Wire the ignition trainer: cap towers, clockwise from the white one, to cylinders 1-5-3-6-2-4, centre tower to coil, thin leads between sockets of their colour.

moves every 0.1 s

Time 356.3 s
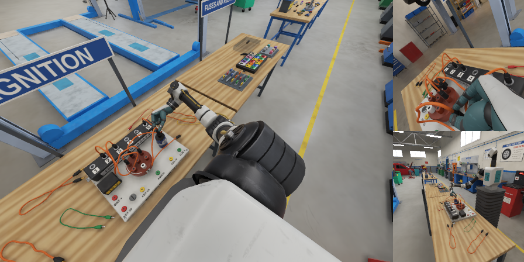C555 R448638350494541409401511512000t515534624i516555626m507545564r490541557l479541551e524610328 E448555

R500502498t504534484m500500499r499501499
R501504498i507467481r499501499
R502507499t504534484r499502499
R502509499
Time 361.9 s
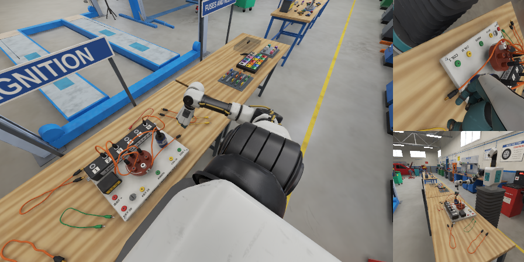C555 R485651371491590543455534417017t515524624i515568625m507544574r490540566l478539560e562597327 E448555

B480502534
R501498497501500500500 B470502550
B465502560
R503497497 B464502561
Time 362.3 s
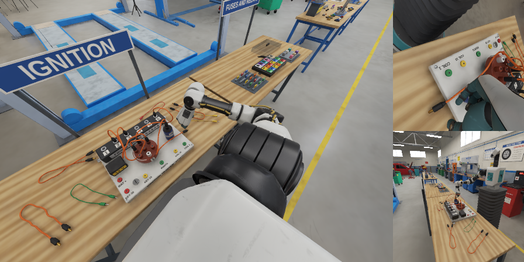C555 R486651370491590543455535418017t515524624i515568625m507544574r490540566l478539560e564596327 E448555

B467502556
B475502543
B486501525
hold
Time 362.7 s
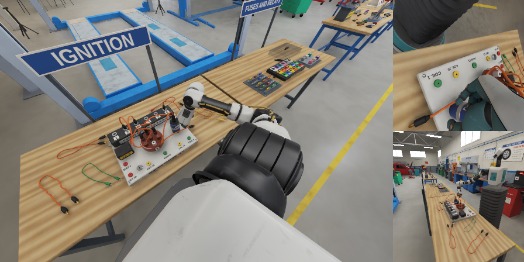C555 R485651372491590543455535418017t515524624i515568625m507544574r490540566l478539560e561597328 E448555

hold
hold
hold
hold
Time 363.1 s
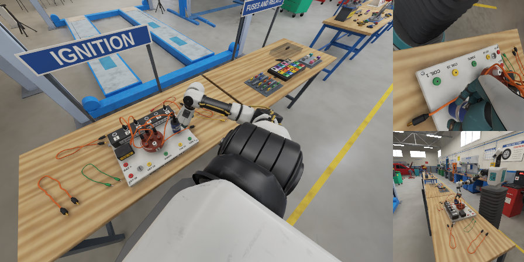C555 R485651370491590543455535418017t515524624i515568625m507544574r490540566l478539560e563597326 E448555

hold
hold
hold
hold
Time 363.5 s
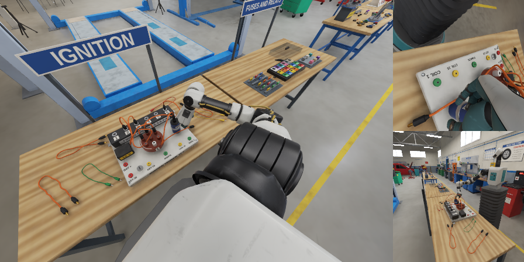C555 R485651371491590543455535418017t515524624i515568625m507544574r490540566l478539560e562597327 E448555

R503504500505494498500
R508509501510487496500
R514514501514481494500
R517517502518478492500
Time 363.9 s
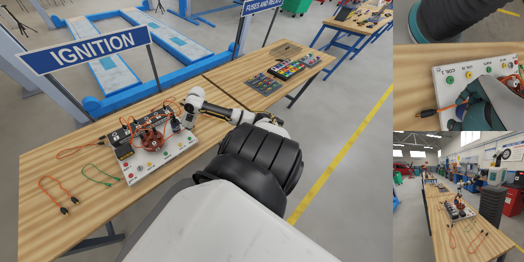C555 R489655372487584552471547417017t515524624i515568625m507544574r490540566l478539560e564599324 E448555

R517519503519476492500
R515520505518477492500
R508521507515481493500
R500520507511486495500
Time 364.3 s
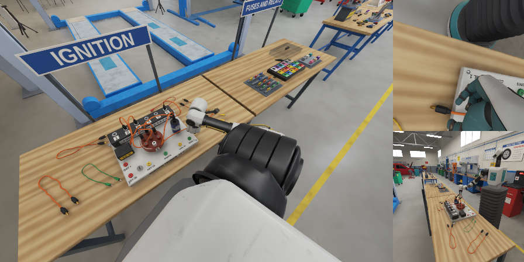C555 R494665375475570567506570429017t515524624i515568625m507544574r490540566l478539560e564608314 E448555

R496518507506492497500
R496515506
R497509504
hold
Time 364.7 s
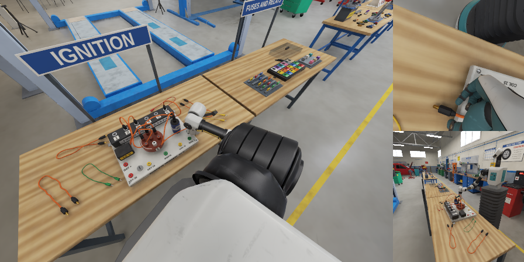C555 R493670378473568568510572432017t515525624i515568625m507544574r490540566l478539560e559615309 E448555

hold
hold
R499489499
R499480499
R498476500497499495500
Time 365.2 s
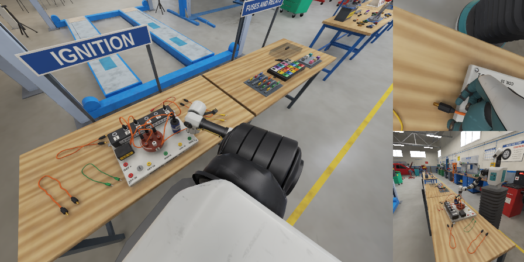C555 R493666378473568568510572432017t515525624i515568625m507544574r490540566l478539560e560613311 E448555

R498478500494499490500
R495485500491498487500
R493495499490498486500
R493505501492498488500
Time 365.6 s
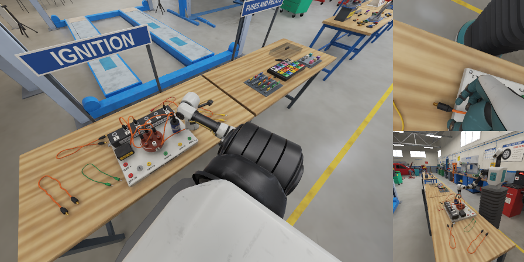C555 R492661377483579559523561425017t515525624i515568625m507544574r490540566l478539560e548617314 E448555

R495513503494498491500
R497516504497499495500
R499513503
R500507501
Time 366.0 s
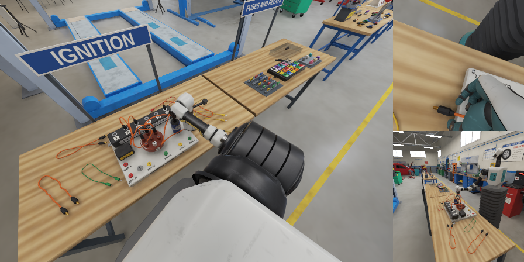C555 R492667379489583554530555422017t515525624i515568625m507544574r490540566l478539560e537621313 E448555

hold
hold
hold
R499489500
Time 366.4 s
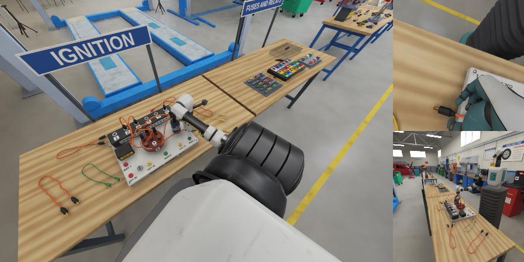C555 R491668379489583555530555422017t515525624i515568625m507544574r490540566l478539560e536621312 E448555

R500479499499499500500
R503476498495496500500
R506483497491492500500
R503499501490491500500
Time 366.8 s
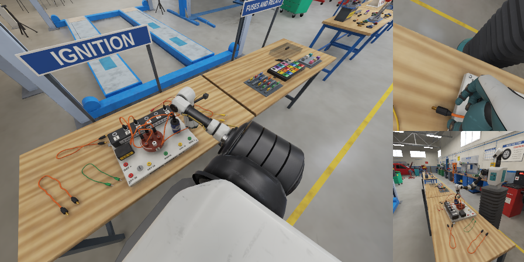C555 R493660378486587548534550420017t515525624i515568625m507544574r490540566l478539560e540617317 E448555

R500515504491493500500
R497519505495496500500
R497515503
R498508501
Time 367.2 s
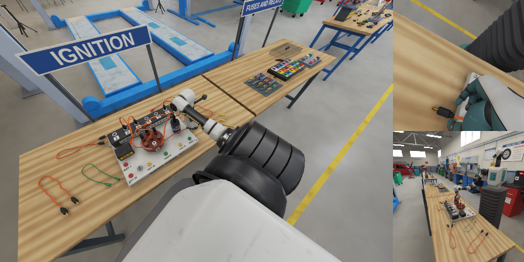C555 R492668380483590540540543419017t515525624i515568625m507544574r490540566l478539560e535618318 E448555

R500502499
hold
hold
R499505502
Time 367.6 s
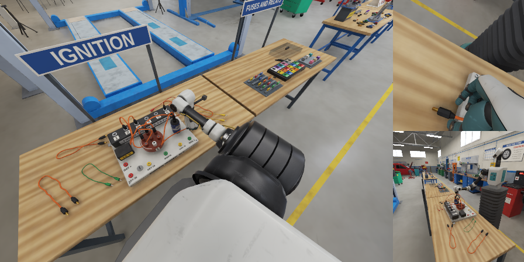C555 R492669380483590540540543419017t515525624i515568625m507544574r490540566l478539560e534618318 E448555

R497512504
R496516505
R497515505
R498513504
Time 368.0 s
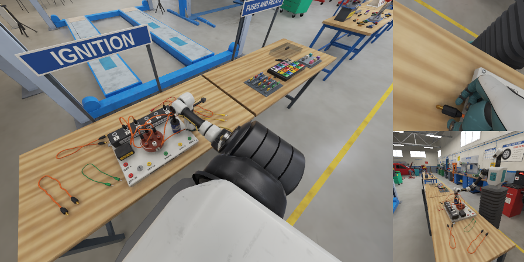C555 R491676383483590540540543419017t515525624i515568625m507544574r490540566l478539560e530619317 E448555

R498509503
R499506501
R499504501
hold
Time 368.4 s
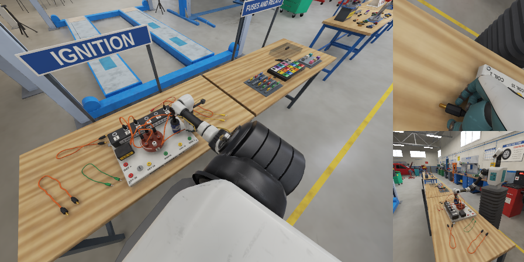C555 R490679384483590540540543419016t515525624i515568625m507544574r490540566l478539560e527619317 E448555

Ri500501500
hold
Ri500502500
Rt500505500i500497500
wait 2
R500498498t500504500i500497500
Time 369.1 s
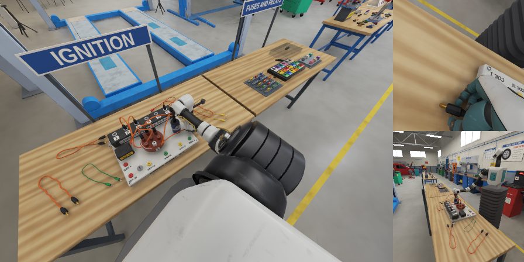C555 R491679384483590540540543419011t515529624i515565625m507544574r490540566l478539560e527619317 E448555

R500498498t500504500i500497500
Ri500496500
Rt500504500i500496500
Rt500504500i500496500
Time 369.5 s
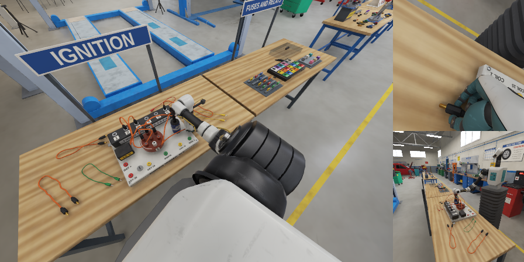C555 R491679384483590540540543419006t515532624i515562625m507544574r490540566l478539560e527619317 E448555

Rt500504499i500496499
Rt501512496i502488496m500500497r500500498l501500498
Rt501518493i503482493r500500497
Rt501511496i502490496m500500497l501500497
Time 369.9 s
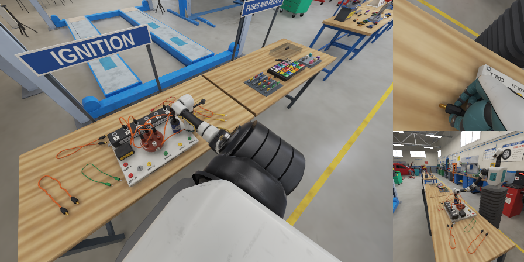C555 R491679384483590540540543419003t515534624i515561625m507544572r490540564l479539558e527619317 E448555

Rt501512496i502488496m500500497r500500497l501500497
Rm500500497r500500497
Rm500500497l501500498
R500497499t501513496i502487496m500500497r500500497l500500498
